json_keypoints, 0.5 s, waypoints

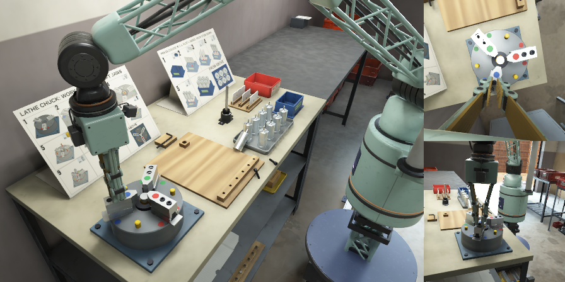R 594 813 156, 0 0 -100, -93 37 0, 12. Base. Camera 94 1133 701, 45 -67 -58, -83 -56 1
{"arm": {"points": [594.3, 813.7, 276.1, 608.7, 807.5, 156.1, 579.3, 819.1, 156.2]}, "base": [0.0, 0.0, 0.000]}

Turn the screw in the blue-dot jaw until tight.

{"arm": {"points": [594.4, 813.7, 277.2, 615.9, 804.6, 157.1, 572.2, 822.1, 157.2]}, "base": [0.0, -0.1, 0.000]}
